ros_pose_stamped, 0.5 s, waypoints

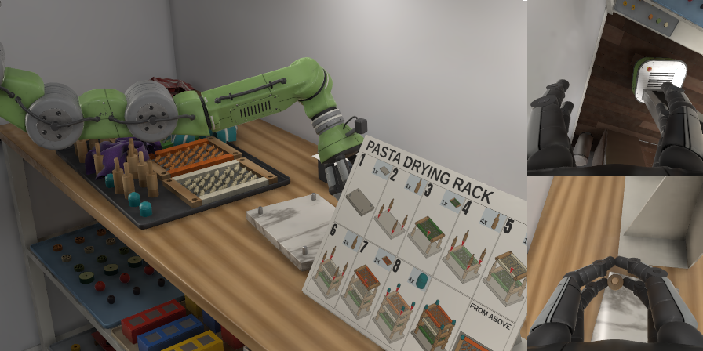R 505 -739 110, -14 -60 -79, -97 23 0, 0, tips 18 -6 146, 18 7 146, -18 18 147, -18 -18 147. L 246 436 68, 0 0 -100, 0 -100 0, 126, tips 18 74 147, 18 -74 147, -18 -74 147, -18 74 147. Base. Camera -744 -1438 803, 73 55 -41, 58 -81 -5
right_pose: {position: {x: 0.5049, y: -0.7393, z: 0.1096}, orientation: {x: 0.587, y: -0.741, z: 0.201, w: 0.257}}
right_gripper: {position: 0.0000}
right_thumb: {thumb_x: 0.0184, thumb_y: -0.0063, thumb_z: 0.1458}
right_index: {index_x: 0.0184, index_y: 0.0070, index_z: 0.1458}
right_middle: {middle_x: -0.0184, middle_y: 0.0181, middle_z: 0.1466}
right_ring: {ring_x: -0.0184, ring_y: -0.0181, ring_z: 0.1465}
left_pose: {position: {x: 0.2463, y: 0.4359, z: 0.0685}, orientation: {x: -1.000, y: 0.000, z: 0.001, w: 0.000}}
left_gripper: {position: 0.1261}
left_thumb: {thumb_x: 0.0184, thumb_y: 0.0740, thumb_z: 0.1466}
left_index: {index_x: 0.0184, index_y: -0.0741, index_z: 0.1465}
left_middle: {middle_x: -0.0184, middle_y: -0.0741, middle_z: 0.1465}
left_ring: {ring_x: -0.0184, ring_y: 0.0741, ring_z: 0.1465}
base: {forward: 0.0000, left: 0.0000, turn_left: 0.000}

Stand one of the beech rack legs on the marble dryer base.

right_pose: {position: {x: 0.5048, y: -0.7381, z: 0.1003}, orientation: {x: 0.587, y: -0.741, z: 0.200, w: 0.256}}
right_thumb: {thumb_x: 0.0184, thumb_y: -0.0043, thumb_z: 0.1450}
right_index: {index_x: 0.0184, index_y: 0.0030, index_z: 0.1444}
right_middle: {middle_x: -0.0184, middle_y: 0.0126, middle_z: 0.1446}
right_ring: {ring_x: -0.0184, ring_y: -0.0130, ring_z: 0.1450}
left_pose: {position: {x: 0.2462, y: 0.4361, z: 0.0684}, orientation: {x: -1.000, y: 0.000, z: 0.001, w: 0.000}}
base: {forward: -0.0002, left: -0.0001, turn_left: 0.000}
